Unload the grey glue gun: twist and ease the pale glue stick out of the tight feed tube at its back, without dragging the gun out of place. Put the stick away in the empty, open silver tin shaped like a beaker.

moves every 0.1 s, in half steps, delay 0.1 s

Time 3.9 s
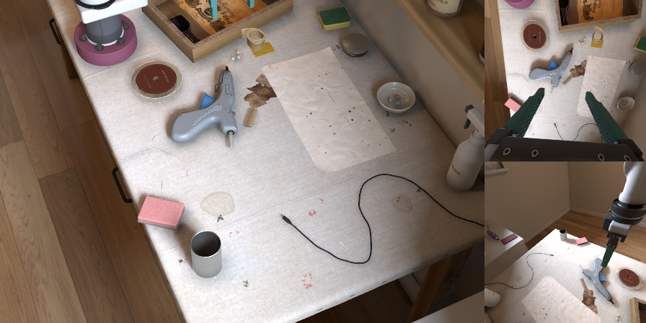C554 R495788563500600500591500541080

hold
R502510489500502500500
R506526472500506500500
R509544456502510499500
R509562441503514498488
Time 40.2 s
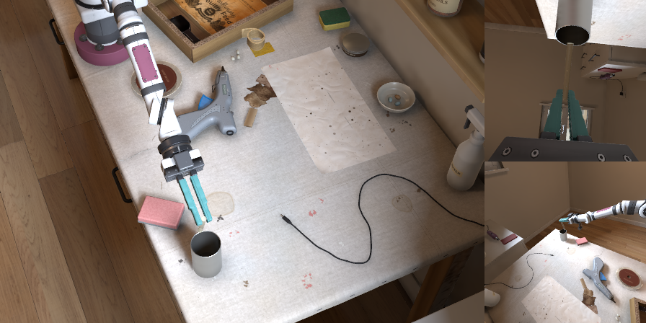C554 R482817438537534414592501540009

R504516495
R506532491
R504546492
R502560496
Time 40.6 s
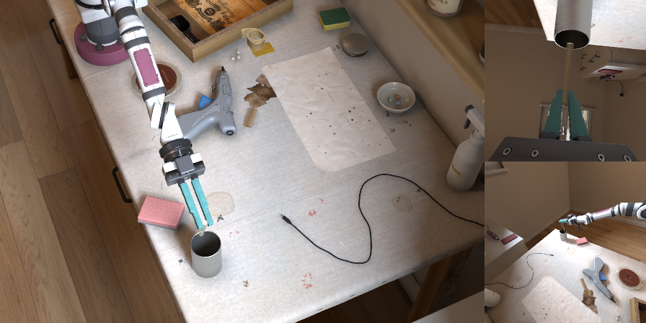C554 R482820437537535414592500540009

R500564500
R500562500
R500556500
R500548500
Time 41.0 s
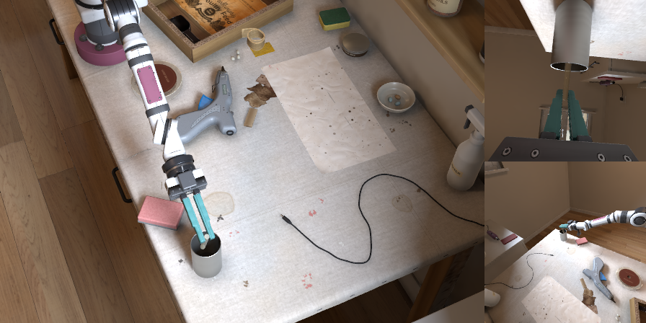C554 R483833437537534414592500540009

R498540501
R498530501
R500514500
hold
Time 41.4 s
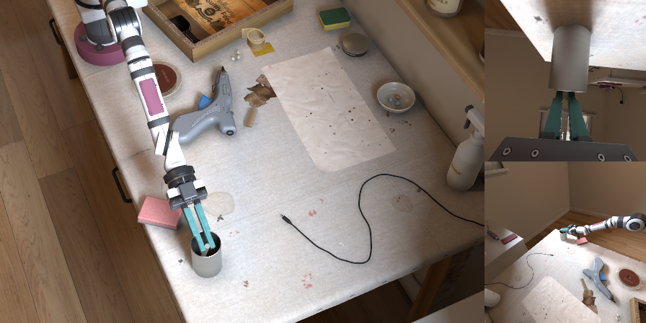C554 R483843437537534414592501540009

hold
R500500500
R500500500500500500511
hold
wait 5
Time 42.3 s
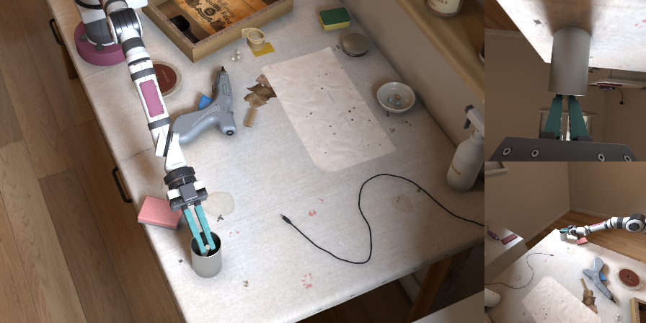C554 R483843437537534414592500540009

hold
R500498500
R498484504
R497470509
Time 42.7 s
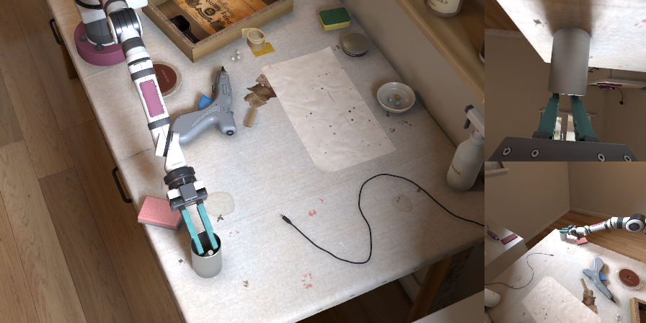C554 R483843437537534414592500540020

R492456517
R489444524500500500515
R486440533
R483442540502500499528
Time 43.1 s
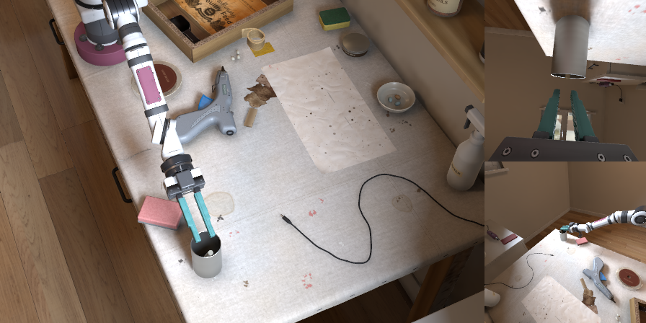C554 R481832441537534414592501540020

R483446543
R482452541500500500517
R484460534
R489470527
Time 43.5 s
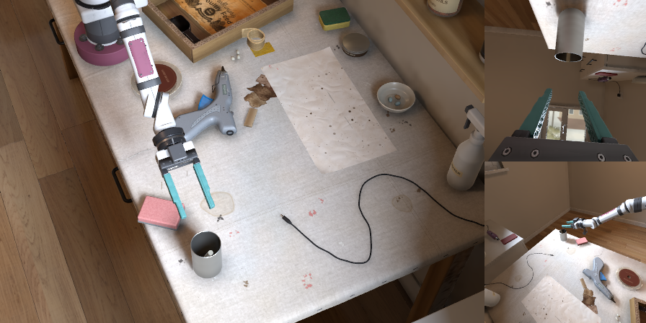C554 R477822449538534414592500540051

R494484513
hold
R500500500
hold
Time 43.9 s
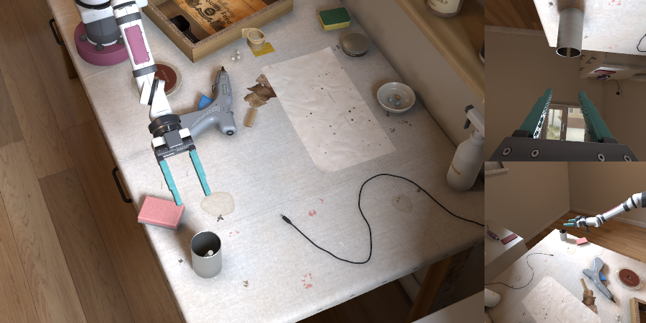C554 R476818453537534414592500540051

hold
hold
hold
hold
